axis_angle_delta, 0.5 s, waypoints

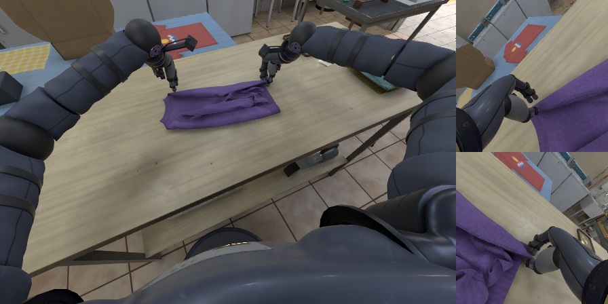R 650 -317 877, 0 0 -100, 100 8 0, 11, tips 15 33 125, 24 59 126, 7 59 126, -10 40 66, -21 39 60. L 663 34 915, 0 0 -100, -100 7 0, 13, tips 15 -33 125, 23 -61 126, 6 -61 125, -10 -40 66, -21 -39 59. Base. Head -15 58. Camera 116 -18 1296, 51 -14 -85, -26 -97 0

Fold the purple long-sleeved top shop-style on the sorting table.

right position: 0.6 0.0 -0.2; rotation: -0.36 0.90 -0.24 0.2; gripper: 0.0; thumb: 0.0 1.1 0.0; index: 0.0 -1.2 -0.1; middle: 0.0 -1.1 0.0; ring: 0.0 0.0 -0.1; little: -0.1 0.0 0.0
left position: 0.0 0.1 0.1; rotation: -0.39 -0.54 -0.75 0.3; gripper: 1.2; thumb: 0.0 -0.1 0.0; index: 0.0 0.0 0.0; middle: 0.0 0.1 0.0; ring: 0.0 0.0 0.1; little: 0.0 0.0 0.0
base: 0.0 0.0 0.0
